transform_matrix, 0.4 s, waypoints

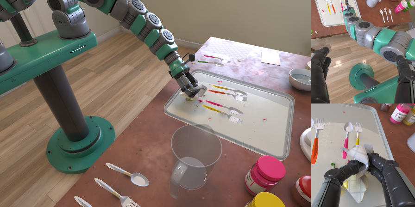R 836 155 817, 79 -18 -58, -2 -96 28, 0, tips 0 -5 144, 12 2 145, -12 4 146. L 438 255 1194, 42 -39 -82, -29 -91 28, 126, tips 0 75 145, 12 -74 147, -12 -74 147. Camera 1024 -375 1275, -43 59 -68, 82 57 -2
right matrix: 0.613 -0.015 0.790 0.836 0.213 -0.960 -0.184 0.155 0.761 0.281 -0.585 0.817; gripper: 0.000; thumb: 0.000 -0.005 0.144; index: 0.012 0.002 0.145; middle: -0.012 0.004 0.146
left matrix: 0.861 -0.290 0.419 0.438 -0.119 -0.914 -0.388 0.255 0.495 0.285 -0.821 1.194; gripper: 0.126; thumb: 0.000 0.075 0.145; index: 0.012 -0.074 0.147; middle: -0.012 -0.074 0.147

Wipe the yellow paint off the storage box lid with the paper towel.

right matrix: 0.592 0.163 0.789 0.812 0.216 -0.975 0.040 0.108 0.777 0.147 -0.613 0.857; thumb: 0.000 0.023 0.124; index: 0.012 -0.021 0.131; middle: -0.012 -0.021 0.131
left matrix: 0.861 -0.290 0.419 0.438 -0.119 -0.914 -0.388 0.255 0.495 0.284 -0.821 1.195
